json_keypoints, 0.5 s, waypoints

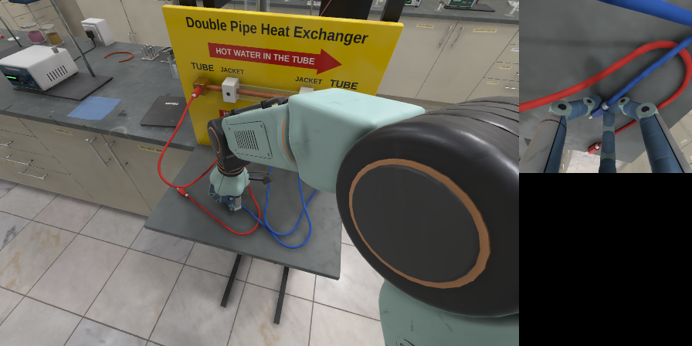R 384 400 935, 6 15 -99, -96 27 -2, 8, tips 0 -16 146, 7 7 142, -5 9 142. Base. Head 14 49. Camera 51 229 1459, 64 16 -75, 25 -97 0
{"arm": {"points": [376.3, 381.9, 1052.9, 397.3, 396.2, 934.8, 370.0, 403.7, 934.2], "thumb": [0.0, -16.1, 146.2], "index": [6.6, 7.3, 141.9], "middle": [-5.2, 9.2, 142.2]}, "base": [0.0, 0.0, 0.000], "head": [0.249, 0.850]}

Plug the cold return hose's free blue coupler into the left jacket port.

{"arm": {"points": [377.9, 382.5, 1101.2, 394.4, 397.9, 982.9, 375.2, 403.2, 982.6], "thumb": [0.0, 2.9, 136.3], "index": [-5.3, -2.8, 133.9], "middle": [5.9, -3.8, 133.2]}}
